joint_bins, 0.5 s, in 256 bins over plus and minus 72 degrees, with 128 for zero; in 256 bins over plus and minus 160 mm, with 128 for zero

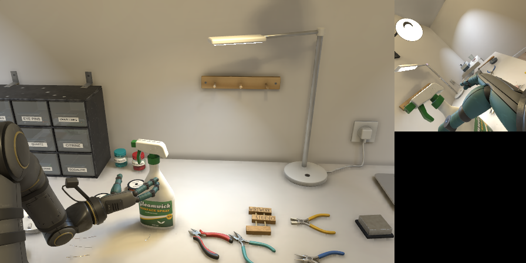R joints -68 26 -9 129 -115 78 -108, 430 282 200, 82 56 7, 56 -83 0, 81, tips 13 -10 103, 18 89 104, 3 90 105. Torso joints 449. Camera 55 -414 679, 58 70 -41, 77 -64 -1

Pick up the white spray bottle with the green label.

135 142 126 99 126 115 119 255 128 128 128 128 128 128 128 128 128 128
